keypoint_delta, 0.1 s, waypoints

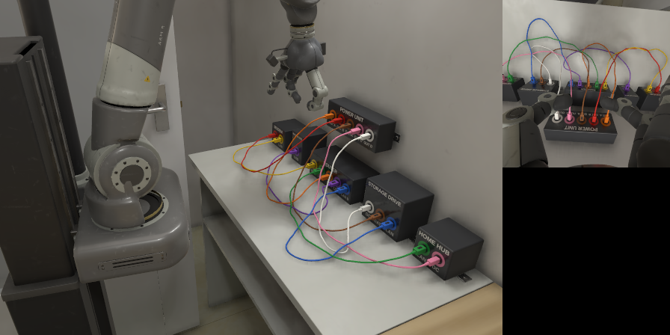R 140 352 1015, 9 100 3, -45 1 89, 45, tips 0 -35 158, 30 125 156, 0 33 160, -30 125 157. Camera 648, 0 47 88, 100 0 0

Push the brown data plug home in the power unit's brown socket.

R456484479498501496496500505t500500500i500500500m500499500r500500500
